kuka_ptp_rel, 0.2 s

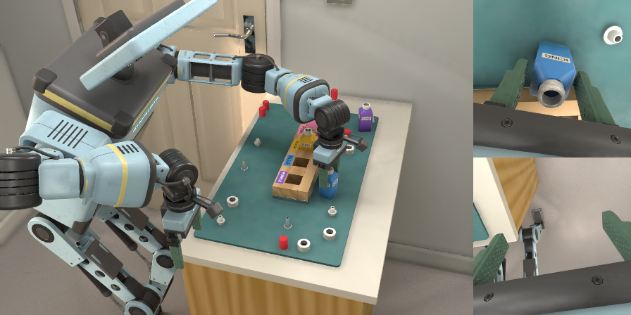R joints 7 126 24 129 115 -68 49, 385 -314 181, 0 0 -100, 0 -100 0, 110. L joints 113 13 -84 56 83 -91 23, 643 109 72, 0 0 -100, -34 -94 0, 55. Torso joints 380. Base. Camera 775 -1111 1074, -25 76 -60, 96 27 -6

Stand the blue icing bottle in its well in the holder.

L: PTP_REL {A1 -0.27, A2 -0.18, A3 -0.04, A4 -0.38, A5 -0.18, A6 0.25, A7 -0.19}
